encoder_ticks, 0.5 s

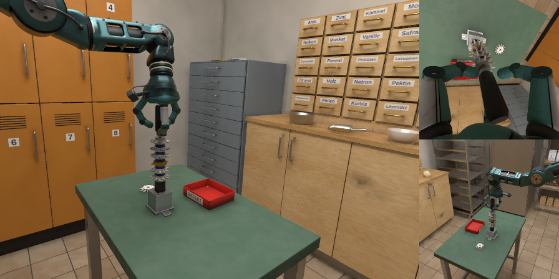R joints -2 53 39 -22 -98 -76, 637 17 246, 7 28 -96, 23 93 29, 35, tips 0 -29 135, 22 13 135, -20 12 135. Torso joints 812. Base. Camera 323 -637 391, 59 77 -23, 80 -60 4
2028,2655,2494,1794,928,1180,35,0,-29,135,22,13,135,-20,12,135,812,0,0,2048

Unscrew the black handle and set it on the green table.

2031,2674,2456,2011,757,1958,35,0,-28,135,21,12,135,-21,12,134,812,0,0,2048
